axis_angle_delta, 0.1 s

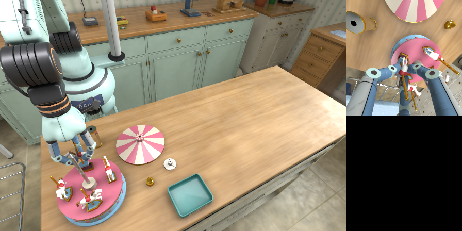R 500 -35 118, 16 -2 -99, 99 -1 16, 14, tips 0 -17 147, 12 7 146, -13 8 146. Base. Camera 842 59 548, -62 33 -71, 45 89 3

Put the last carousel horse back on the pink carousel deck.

position: 0.3 0.3 -0.4; rotation: 0.57 -0.58 0.57 0.9; gripper: 0.0; thumb: 0.0 0.8 -0.3; index: -0.4 -0.7 -0.3; middle: 0.3 -0.5 -0.2
base: 0.0 0.0 0.0
